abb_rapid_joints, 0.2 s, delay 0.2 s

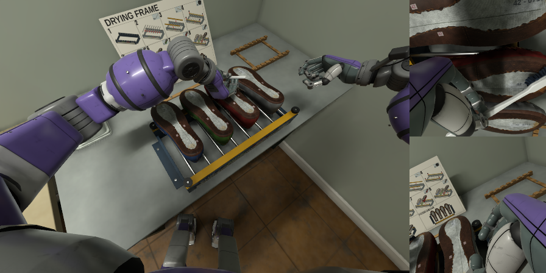R joints 52 53 -21 79 107 -62 7, 544 -261 193, -13 81 -57, 99 12 -5, 13, tips 17 27 107, 17 67 108, 6 44 74, -10 40 66. L joints 71 28 -60 105 53 -62 -133, 548 -36 170, 81 -52 -27, 45 26 85, 0, tips 15 -37 124, 21 -52 125, 3 -52 124, -12 -53 121. Torso joints 468. Base. Head 6 63. Camera 132 7 536, 45 5 -89, 10 -100 0
T_ROB_R: MoveAbsJ [52.3,52.6,-21.4,78.6,107.1,-61.6,7.0], vmax, fine, tool0;
T_ROB_R: g_MoveTo 12.8;
T_ROB_R: Set_thumb [17.1,27.4,106.6];
T_ROB_R: Set_index [17.4,66.6,107.9];
T_ROB_R: Set_middle [6.4,43.8,74.3];
T_ROB_R: Set_ring [-10.0,40.3,66.1];
T_ROB_L: MoveAbsJ [70.6,28.4,-59.6,104.9,52.5,-61.8,-133.3], vmax, fine, tool0;
T_ROB_L: g_MoveTo 0.0;
T_ROB_L: Set_thumb [14.8,-37.4,123.8];
T_ROB_L: Set_index [21.3,-51.6,124.8];
T_ROB_L: Set_middle [3.1,-52.5,124.4];
T_ROB_L: Set_ring [-12.4,-52.8,121.1];
Set_torso [467.9];
Set_base [0.0,0.0,0.0];
Set_head [5.7,63.0];

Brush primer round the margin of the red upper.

T_ROB_R: MoveAbsJ [52.3,52.5,-21.4,78.6,107.1,-61.6,7.0], vmax, fine, tool0;
T_ROB_R: Set_thumb [17.1,27.5,106.6];
T_ROB_R: Set_middle [6.4,43.8,74.4];
T_ROB_R: Set_ring [-10.0,40.3,66.2];
T_ROB_L: MoveAbsJ [67.9,27.8,-59.9,113.7,46.7,-66.6,-125.9], vmax, fine, tool0;
T_ROB_L: Set_thumb [19.3,-72.6,105.8];
T_ROB_L: Set_index [18.8,-29.5,112.8];
T_ROB_L: Set_middle [4.3,-44.4,120.2];
T_ROB_L: Set_ring [-11.9,-47.6,118.9];
Set_base [0.0,-0.1,0.0];
Set_head [5.7,62.9];
